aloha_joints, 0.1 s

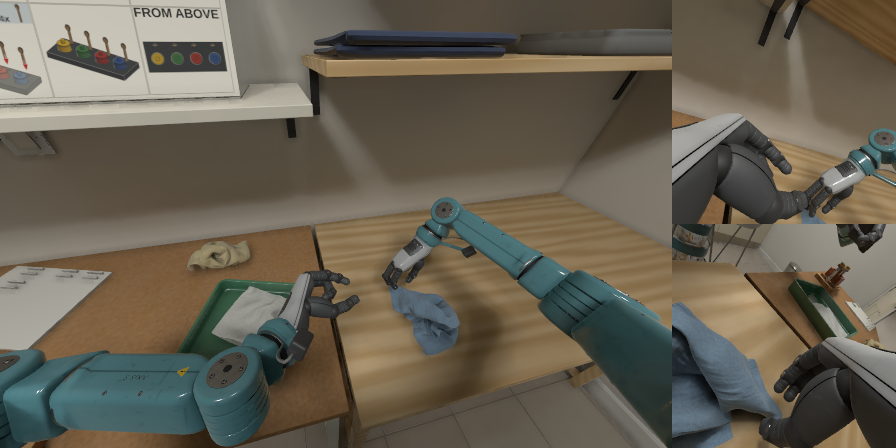R joints 60 42 -46 69 95 -87 -84, 523 -278 42, 0 0 -100, -16 99 0, 31, tips 15 24 124, 21 70 125, 4 70 125. L joints 69 26 -92 133 -11 -68 149, 418 -91 201, 18 -91 -38, -98 -17 -6, 13, tips 15 -27 124, 15 -67 126, 6 -44 75. Torso joints 245. Base. Head -12 38. Camera 178 -18 552, 77 -16 -62, -21 -98 0
[1.211, 0.461, -1.607, 2.314, -0.201, -1.184, 2.600, 0.14, 0.015, -0.027, 0.124, 0.015, -0.067, 0.126, 0.006, -0.044, 0.075, 1.049, 0.737, -0.810, 1.207, 1.660, -1.526, -1.468, 0.32, 0.015, 0.024, 0.124, 0.021, 0.070, 0.125, 0.004, 0.070, 0.125, 0.245, 0.000, 0.000, 0.000, -0.209, 0.664]

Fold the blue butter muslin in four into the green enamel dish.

[1.212, 0.461, -1.607, 2.314, -0.201, -1.184, 2.600, 0.14, 0.015, -0.027, 0.124, 0.015, -0.067, 0.125, 0.006, -0.044, 0.075, 1.046, 0.734, -0.810, 1.203, 1.659, -1.523, -1.472, 0.32, 0.015, 0.024, 0.124, 0.021, 0.070, 0.125, 0.004, 0.070, 0.125, 0.245, 0.000, 0.000, 0.000, -0.212, 0.664]
